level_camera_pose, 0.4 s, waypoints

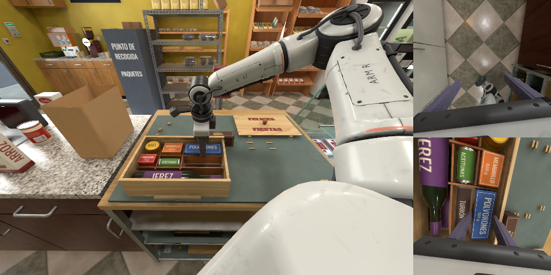R -13 384 426, 1 98 19, 2 -19 98, 60. L -451 379 -273, 0 100 0, -18 0 98, 128. Base. Head -40 38. Camera 473, 0 62 79, 100 0 0
R497596357501598519502481598060 L387595182500600500482500598128 B500500500 E500500

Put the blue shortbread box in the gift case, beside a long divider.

R497595357501596526501474596060 E502499
